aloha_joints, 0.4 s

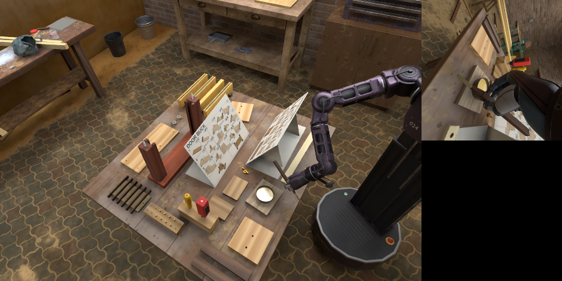R joints 73 29 -115 90 26 -74 73, 539 -161 133, 3 -51 -86, 99 11 -3, 9, tips 13 29 104, 20 51 105, 5 51 105, -8 35 48, -16 30 49. Torso joints 809. Base. Camera 1066 279 1232, -22 -60 -77, -90 44 -8
[1.279, 0.502, -2.002, 1.576, 0.451, -1.284, 1.272, 0.11, 0.013, 0.029, 0.104, 0.020, 0.051, 0.105, 0.005, 0.051, 0.105, -0.008, 0.035, 0.048, -0.016, 0.030, 0.049, 0.809, 0.000, 0.000, 0.000]

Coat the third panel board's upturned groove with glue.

[1.304, 0.433, -2.107, 1.240, 0.356, -1.126, 1.076, 0.00, 0.015, 0.045, 0.098, 0.019, 0.043, 0.102, 0.005, 0.043, 0.102, -0.008, 0.035, 0.048, -0.015, 0.030, 0.049, 0.808, 0.000, 0.000, 0.000]
